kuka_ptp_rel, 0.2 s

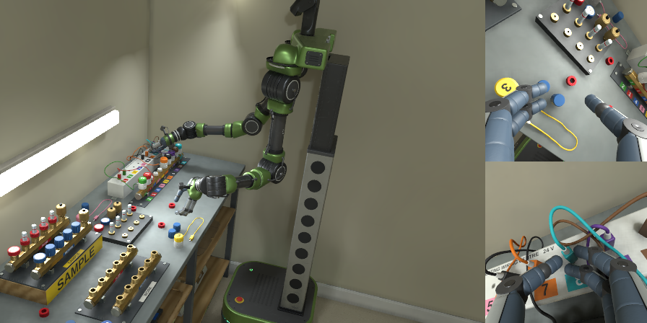R joints -4 22 59 71 -39 50, 770 -109 95, 76 4 -65, -17 -95 -26, 7, tips 0 -13 144, 12 18 147, -12 4 142. L joints 62 -9 110 68 -98 70, 399 453 143, 58 0 -82, 53 -76 37, 50, tips 0 34 146, 12 -33 147, -12 -33 146. Torso joints 703. Base. Camera -161 2007 1119, 18 -89 -41, -96 -24 10

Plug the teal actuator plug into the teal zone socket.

R: PTP_REL {A1 0.19, A2 0.06, A3 -0.10, A4 0.10, A5 -0.17, A6 -0.14}
R: GRIP(26.7)
R: SET_thumb({thumb_x 0.0, thumb_y -2.0, thumb_z 0.4})
R: SET_middle({middle_x 0.0, middle_y 3.2, middle_z 0.3})
L: PTP_REL {A1 -0.04, A2 -0.05, A3 0.05, A4 -0.02, A5 0.04, A6 0.00}
L: GRIP(50.4)
